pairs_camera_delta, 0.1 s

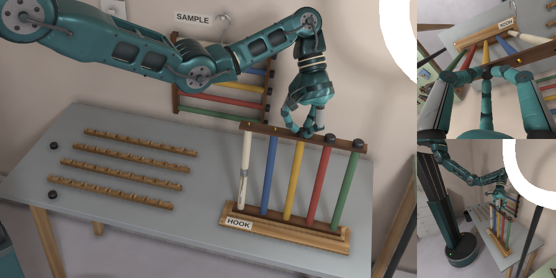R 225 -27 1107, -2 76 65, -39 -61 69, 18, tips 0 -17 152, 16 9 152, -14 8 152. Base. Camera 1759, 2 -76 -64

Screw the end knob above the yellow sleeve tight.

position x=-1 y=+1 z=+0 rotation rx=-0.8 ry=+13.2 rz=+11.4 grip=-15 thumb thumb_x=+0 thumb_y=+5 thumb_z=-2 index index_x=-5 index_y=-3 index_z=-2 middle middle_x=+5 middle_y=-3 middle_z=-2 | base forward=+0 left=+0 turn_left=+0.0
